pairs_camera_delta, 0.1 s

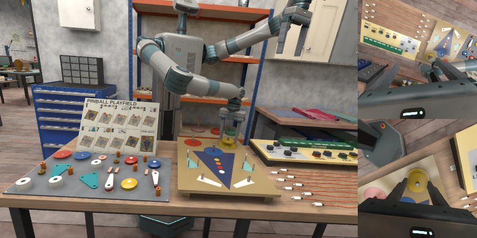R 271 110 977, -7 95 30, 85 21 -47, 69. L 488 -296 787, -7 95 30, -87 9 -48, 128. Base. Camera 452, 7 -95 -30

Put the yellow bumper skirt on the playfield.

R: position x=-2 y=+21 z=+7 rotation rx=+0.0 ry=+0.0 rz=-0.1 grip=-10 | L: position x=+0 y=+0 z=+0 rotation rx=+0.1 ry=+0.0 rz=+0.0 | base forward=+0 left=+0 turn_left=+0.0
